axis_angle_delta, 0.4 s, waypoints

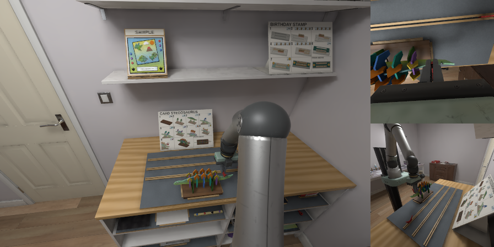R 506 -129 962, 0 0 -100, 0 -100 0, 3. Base. Camera 21 139 1603, 83 -10 -55, -12 -99 0

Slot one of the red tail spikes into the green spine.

position: -0.1 0.1 -0.6; rotation: 0.15 0.10 0.98 0.2; gripper: 0.0
base: 0.0 0.0 0.0
